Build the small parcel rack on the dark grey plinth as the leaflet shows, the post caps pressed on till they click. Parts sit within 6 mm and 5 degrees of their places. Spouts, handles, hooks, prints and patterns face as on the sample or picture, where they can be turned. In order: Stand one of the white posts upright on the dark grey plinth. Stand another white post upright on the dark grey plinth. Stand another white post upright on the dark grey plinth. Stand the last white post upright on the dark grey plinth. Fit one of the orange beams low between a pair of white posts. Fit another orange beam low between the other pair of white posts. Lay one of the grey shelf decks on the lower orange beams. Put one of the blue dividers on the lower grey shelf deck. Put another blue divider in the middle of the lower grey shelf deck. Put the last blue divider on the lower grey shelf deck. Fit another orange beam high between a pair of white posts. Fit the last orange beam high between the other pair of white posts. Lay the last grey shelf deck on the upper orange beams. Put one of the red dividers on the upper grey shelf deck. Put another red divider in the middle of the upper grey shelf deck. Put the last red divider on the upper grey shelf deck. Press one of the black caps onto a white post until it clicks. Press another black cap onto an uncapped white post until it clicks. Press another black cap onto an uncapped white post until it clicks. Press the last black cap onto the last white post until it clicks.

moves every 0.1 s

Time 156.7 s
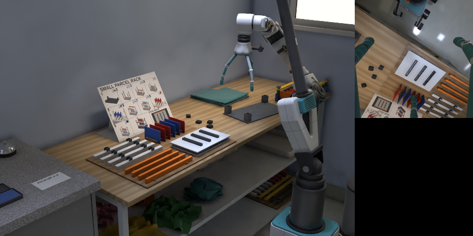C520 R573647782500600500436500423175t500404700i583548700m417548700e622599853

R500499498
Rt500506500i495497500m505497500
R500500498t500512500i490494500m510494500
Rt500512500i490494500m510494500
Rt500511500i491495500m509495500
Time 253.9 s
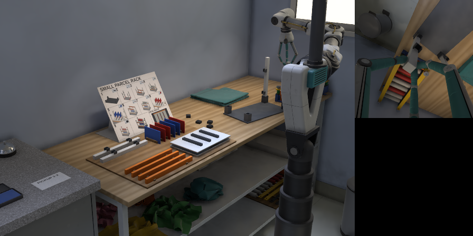C520 R656657909513599509429503570011t500479698i499506698m493505695e688597819

R500502498
R500501498
hold
hold
R501501497t500517495i483487491m516490494
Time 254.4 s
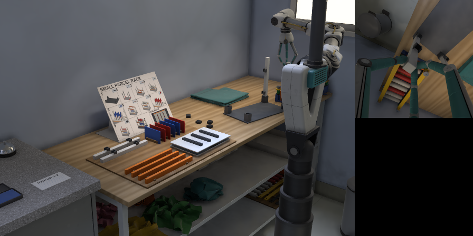C520 R656657909513599509429503570011t500479698i499506698m492505695e688597819

Rt500500501i500500501m500500501
Rt500499500i501500500m499500500
Rt500499499i501500499m499500499
Rt500499499i501500499m499500499
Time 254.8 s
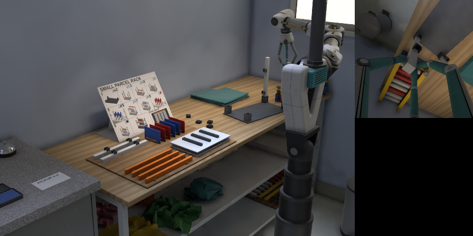C520 R656658909513599509429503570016t500476698i501508698m490506696e688597819

Rt500498500i502501500m499501500
Rt500491501i514505501m491505502
Rt500489501i524508501m488506503
Rt500493501i520506501m489506503
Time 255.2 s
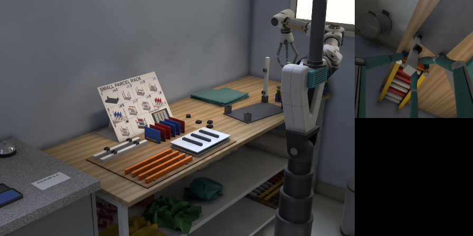C520 R657658909513599509429503570041t500466699i519514699m480512698e688597819

Rt500500501
Rt500503500i502500500m497502500
Rt500504500m498501500
Rt500504500i500499500
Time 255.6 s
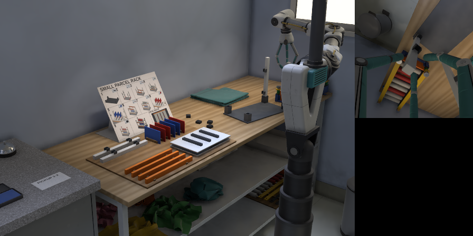C520 R656658909513599509429503570046t500470700i525515699m475514699e688597819

hold
Rt500501500
hold
hold
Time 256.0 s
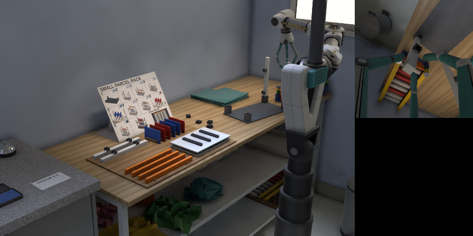C520 R656658909513599509429503570044t500471700i525514699m475514699e688597819

hold
hold
hold
hold
